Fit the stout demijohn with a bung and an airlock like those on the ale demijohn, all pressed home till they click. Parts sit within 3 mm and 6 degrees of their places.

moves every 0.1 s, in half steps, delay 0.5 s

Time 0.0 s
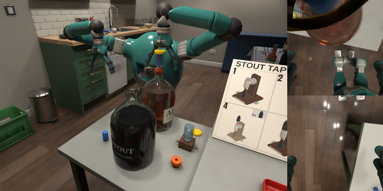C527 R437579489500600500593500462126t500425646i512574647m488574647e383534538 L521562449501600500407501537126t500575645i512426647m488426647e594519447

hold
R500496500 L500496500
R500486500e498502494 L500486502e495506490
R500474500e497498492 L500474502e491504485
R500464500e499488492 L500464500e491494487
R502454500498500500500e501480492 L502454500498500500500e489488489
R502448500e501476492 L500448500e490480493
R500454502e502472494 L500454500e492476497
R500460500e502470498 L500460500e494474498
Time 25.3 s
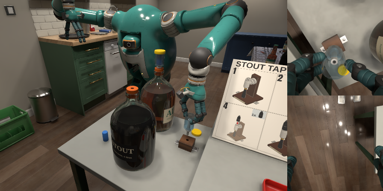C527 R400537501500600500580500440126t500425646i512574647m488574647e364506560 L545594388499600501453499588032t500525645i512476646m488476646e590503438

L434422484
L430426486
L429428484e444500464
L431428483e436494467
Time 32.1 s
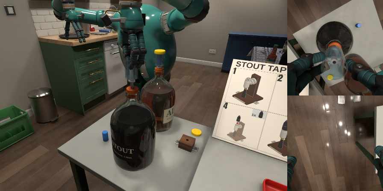C527 R400537501500600500580500440126t500425646i512574647m488574647e364505560 L490537374499600500453499588032t500525645i512476646m488476646e545500420

L500510500
L500508500
L500508500
L500510500
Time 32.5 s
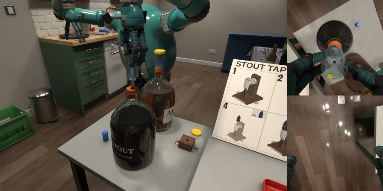C527 R400537501500600500580500440126t500425646i512574647m488574647e364505560 L491535374499600500453499588032t500525645i512476646m488476646e546499420

hold
hold
L499498498
L499490498
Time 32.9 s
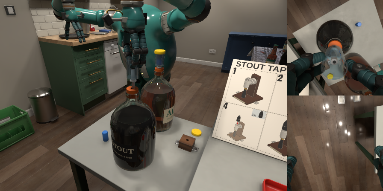C527 R400537501500600500580500440126t500425646i512574647m488574647e364505560 L491536375499600500453499588032t500525645i512476646m488476646e547500420

L499492498
L499498496
L499506496
L499510498
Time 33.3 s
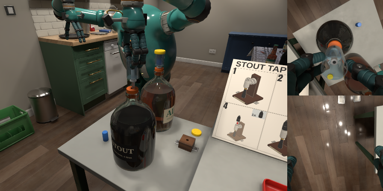C527 R400537501500600500580500440126t500425646i512574647m488574647e364505560 L491537375499600500453499588032t500525645i512476646m488476646e547500420

L500510500
L500508500
L500510500
hold
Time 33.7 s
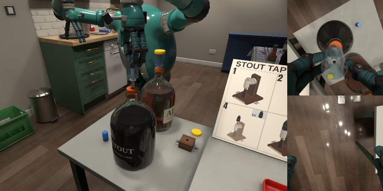C527 R400537501500600500580500440126t500425646i512574647m488574647e364505560 L491536374499600500453499588032t500525645i512476646m488476646e546499420

hold
L502500499
L502492499
L499490503
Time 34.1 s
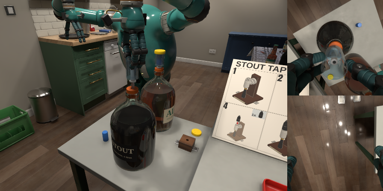C527 R400537501500600500580500440126t500425646i512574647m488574647e364505560 L491537374499600500453499588032t500525645i512476646m488476646e546500420

L497492505
L497500505
L499506503
L500508500
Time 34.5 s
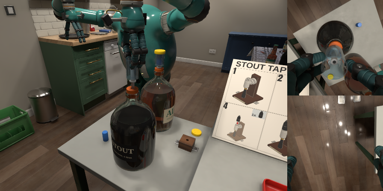C527 R400537501500600500580500440126t500425646i512574647m488574647e364505560 L491536374499600500453499588032t500525645i512476646m488476646e546500420

L500508500
L500508500
L500508500i500509498
hold
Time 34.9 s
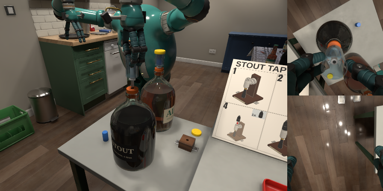C527 R400537501500600500580500440126t500425646i512574647m488574647e364505560 L490535375499600500453499588032t500525645i512476646m488476646e546499420

L500502500
hold
hold
L500502500t500479492i500515496m500517495
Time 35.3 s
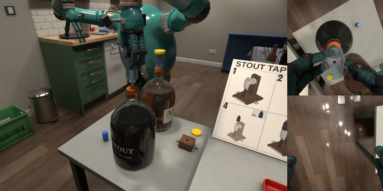C527 R400537501500600500580500440126t500425646i512574647m488574647e364505560 L490537375499600500453499588032t500525645i512476646m488476646e546500420

L500508500t500470486i500523492m500524491
L500512500t500469485m500525490
L500512500i500524492
L500512500t500470486
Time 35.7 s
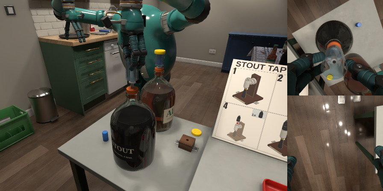C527 R400537501500600500580500440126t500425646i512574647m488574647e364505560 L490538375499600500453499588032t500525645i512476646m488476646e546500420

L500512500m500526490
L500512500
L500510500
L500510500
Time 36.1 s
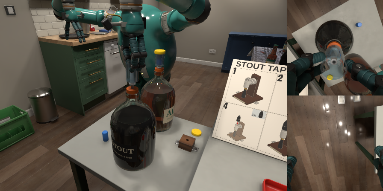C527 R400537501500600500580500440126t500425646i512574647m488574647e364505560 L490539375499600500453499588030t500523644i512476646m488476646e547501420

L500512500
L500514500
L500518500
L500522500
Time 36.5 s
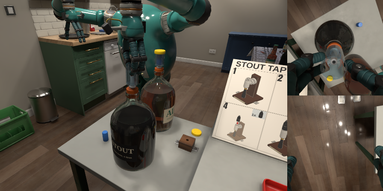C527 R400537501500600500580500440126t500425646i512574647m488574647e364505560 L490542375499600500453499588030t500523644i512476646m488476646e547502419

L500528500
L500532500i500524491m500525491
L502536499
L502538499
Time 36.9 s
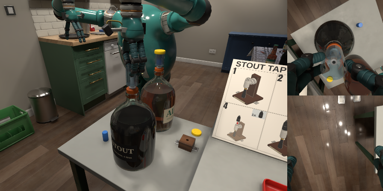C527 R400537501500600500580500440126t500425646i512574647m488574647e364505560 L490543375499600500453500588030t500523644i512476646m488476646e548502419

L502542499
R499502496 L499504496500500500500
L501502497504500499500
hold
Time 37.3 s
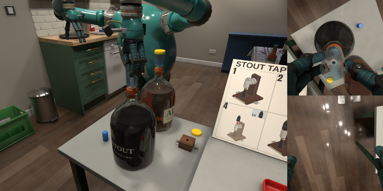C527 R400537501500600500580500440126t500425646i512574647m488574647e364505560 L490543375499600499453500588030t500523644i512476646m488476646e548503419

hold
hold
hold
R501500497 L499500498500500500500
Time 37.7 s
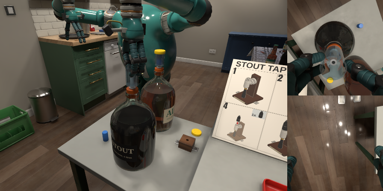C527 R400537501500600500580500440126t500425646i512574647m488574647e363506560 L490543375499600498453501588030t500522644i512475646m488476646e548503419

hold
hold
L500502500
hold
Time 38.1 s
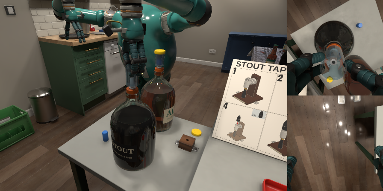C527 R400537501500600500580500440126t500425646i512574647m488574647e363506560 L490543375499600500453500588030t500523644i512475646m488476646e548503419

Lt500483494i500514496m500514496
Lt500498500i500502500m500502500
Lt500501500i500499500m500499500
Lt500502500i500498500m500498500
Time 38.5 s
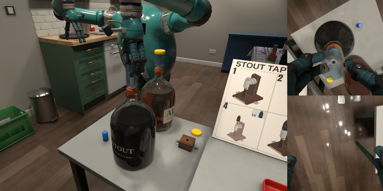C527 R400537501500600500580500440126t500425646i512574647m488574647e364506560 L490543375499600500453500588030t500523644i512476646m488476646e548503419

Lt500503500i500497500m500497500
Lt500506500i500494500m500494500
Lt500507500i500494500m500494500
Li500496500m500496500
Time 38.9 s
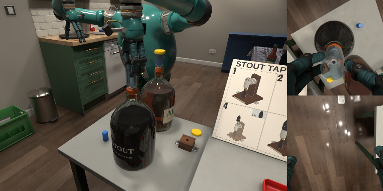C527 R400537501500600500580500440126t500425646i512574647m488574647e364505560 L490543375499600500453500588033t500524645i512475646m488475646e548502419

hold
hold
L502494499
L502480499502502499500
